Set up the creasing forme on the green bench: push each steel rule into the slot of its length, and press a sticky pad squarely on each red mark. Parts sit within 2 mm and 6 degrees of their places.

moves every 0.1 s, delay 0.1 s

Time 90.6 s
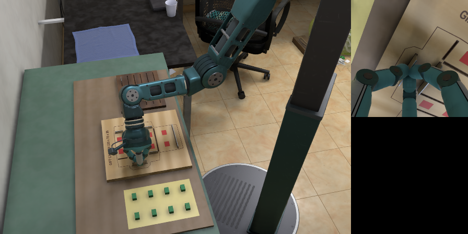C546 R469741437500600500479500598000t500491652i506503651m494503651e527677477

R500500500
R500502500
R500505500
R500506500
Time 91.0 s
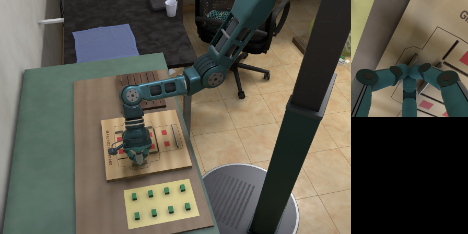C546 R469741437500600500479500598000t500491652i506503651m494503651e527677477

R500504500
R500502500
hold
hold
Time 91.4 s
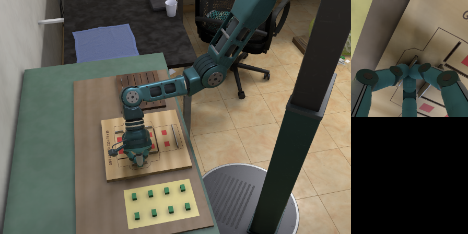C546 R469742437499600500479500598000t500491652i506503651m494503651e527677477

Rt500511495i487493492m512493492
Rt500499500i499500500m501500500
Ri501500500m499500500
Rt500499500i501501500m499501500
Rt500498499i501501499m499501499
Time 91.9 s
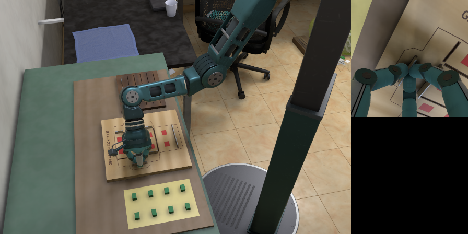C546 R469742437499600500479500598002t500489652i507504652m493504652e527677477

Rt500497500i502501499m498501499
Rt500495500i504502499m497502499
Ri504502500m497502500
Rt500495501
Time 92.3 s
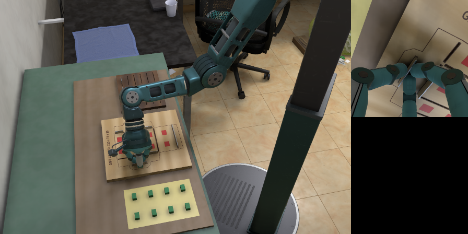C546 R469743437499600500479500598009t500486651i510506651m490506650e527677477

Ri500500501m499500501
R500498500t500496502
R500492500t500498501i501500500m499501500
R500486502500502499500t500501501i503502501m497501501
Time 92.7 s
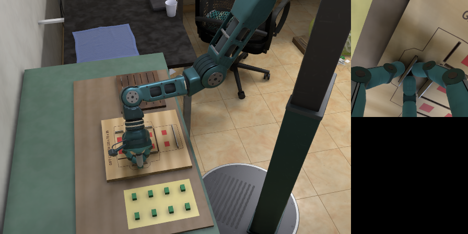C546 R469741437500600500479500598012t500483652i511506652m489507651e527677477

R499484504500506499500
R497487511500511500500
R495492521500516500500
R492497534500519500500
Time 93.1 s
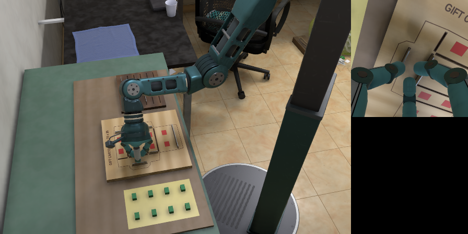C546 R468736440500600500490500600015t500484653i514508652m487508652e528678479

R488498545500519500500
R487498552501519500500
R486498554501519500500
R486499555501519500500
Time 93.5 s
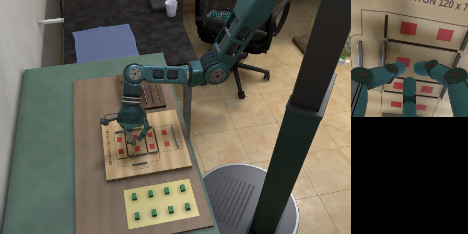C546 R464735459500600500518500598015t500484653i514508653m486508652e532681485

R486499554500519500500
R486499553500519500500
R486500554501519500500
R486500554501519500500
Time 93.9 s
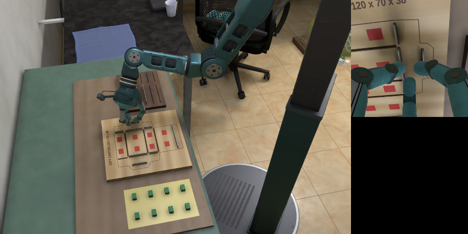C546 R458735482500600499544501590015t500484653i514508653m486508652e532681493

R487501554501519500500
R486501554501519501500
R486501554501519501500
R486501554501519500500
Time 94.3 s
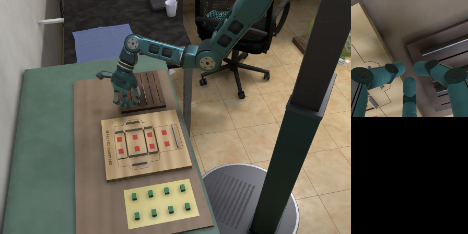C546 R452735507500600500570500571015t500484653i514508653m486508652e528678502

R486501554501519500500
R486502554500519500500
R486502554500519501500
R487502551501519500500
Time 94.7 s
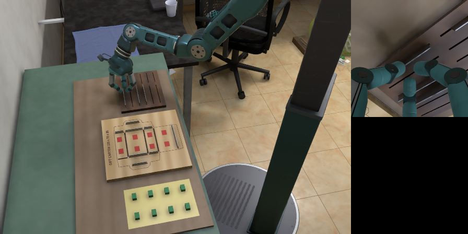C546 R447736527501600499585500553015t500484653i514508653m486508652e523674509

R488502547501519500500
R490502539501518500500
R493503528501516501500
R496505516501511501500
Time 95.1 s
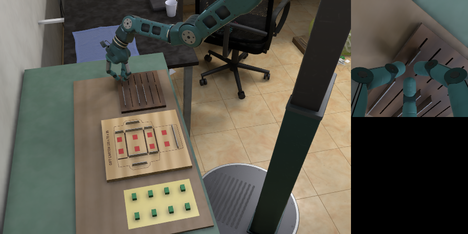C546 R443737547500600500597500526015t500484653i514508653m486508652e516666520

R498509506
R499510501
R500509499500500500500
R500506500
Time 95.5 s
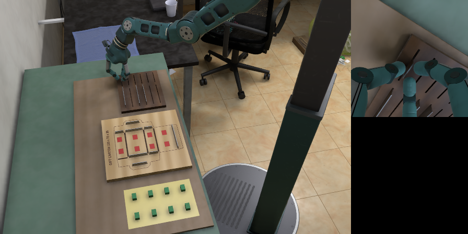C546 R442741548500600500598500521015t500484653i514508653m486508652e514664521

R500503500
hold
hold
Rt500506500i496497500m504498500
hold
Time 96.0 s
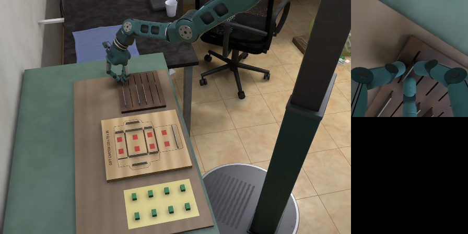C546 R442742548500600500598500521015t500484653i514508653m486508652e514664521

Rt500506500i495497500m504498500
Rt500506500i495497500m504498500
Rt500501499i495497499m504497500
Ri499499499m505497500
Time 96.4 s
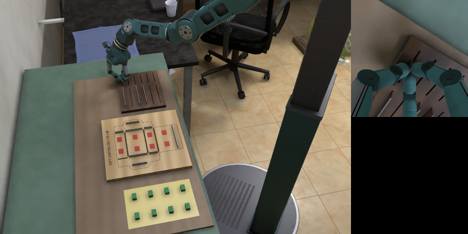C546 R442742548500600500598500521006t500490654i510506653m490506653e514664521

Rm504498499
Rt500512495i489494494m509495494
Rt500520490i479488487m518490487
Rt500525485i474484480m524486480
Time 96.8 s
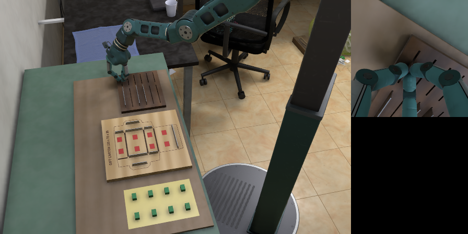C546 R442742548500600500598500521002t500490653i508504652m493504653e514664521

R500497500i476485481
R500491500
R500486498500498500500t500524486i477485481m522486482
R501482495500494500500i477485481m522486482
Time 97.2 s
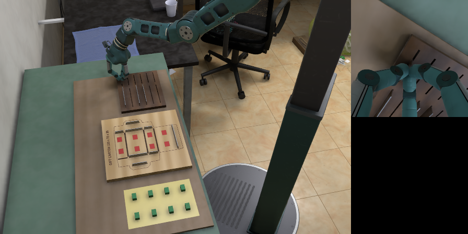C546 R442740548500600500598500521000t500491653i506503652m494503651e515664521

R501484489500489500500i477485482m522486482
R502490480500484500500i477485481m522486482
R504496469500481500500i477485481m522486482
R505498458500481500500i477485481m522486482
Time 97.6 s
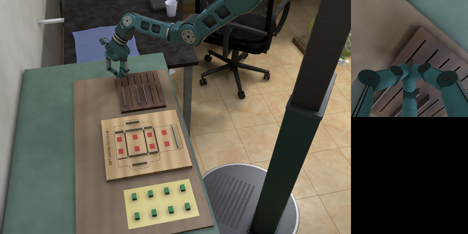C546 R443734544500600500594500535000t500491653i506503652m494503651e516667519

R506498451500481500500i477485481m522486482
R507498448500481500500i478484481m521486482
R507498449500481499500t500524485i478484481m521485482
R506499449499481499500i478484482m521485482
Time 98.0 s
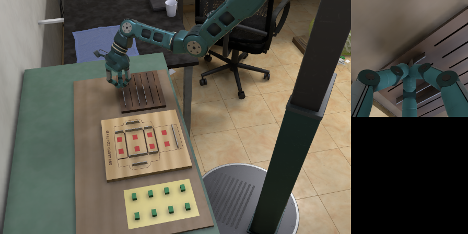C546 R445733522499600501578500562000t500491653i506503652m494503651e521673508

R506499450499481500500i478484482m521485482
R506500449499481500500i478484482m521485482
R507500448500481500500i478484482m521485482
R506499449500481500500i478484482m521485482
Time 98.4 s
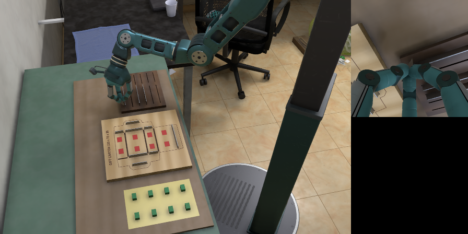C546 R447733503500600500561500579000t500491653i506503652m494503651e522675502

R507500449499481499500i479484482m521485482
R506500449499481499500i479483482m521484482
R506501449499480500500i479483482m521484482
R506502449500481500500i479483482m520484482
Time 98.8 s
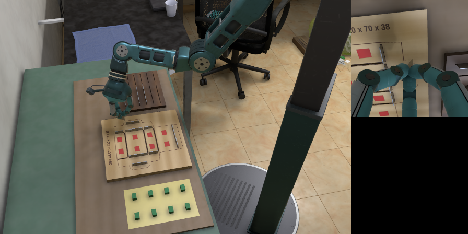C546 R450733479500600500533500594000t500491653i506503652m494503651e521676492

R507502449500481500500i479483482m520484482
R506502449499481500500i479483482m520484482
R506502451499481500500i479483482m520484482
R505502456500481500500i479483483m520484483
